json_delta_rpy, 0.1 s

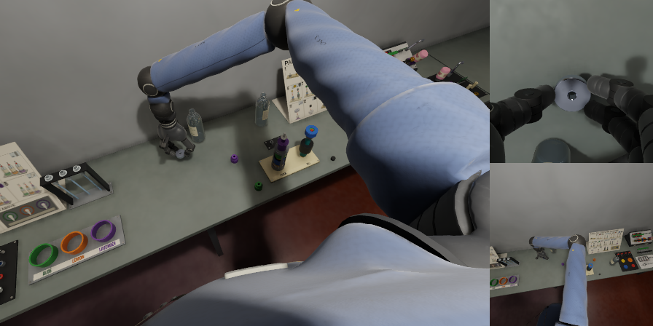R 777 24 67, 1 0 -100, 56 83 1, 32, tips 0 -29 176, 15 26 178, -15 25 178. Base. Head -21 57. Camera 125 -29 888, 51 -19 -84, -36 -93 0

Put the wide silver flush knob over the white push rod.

{"arm": {"position": {"x": -1.0, "y": -2.4, "z": 1.1}, "rotation": {"roll": -0.2, "pitch": 0.1, "yaw": 0.3}, "grip": 0.12}}
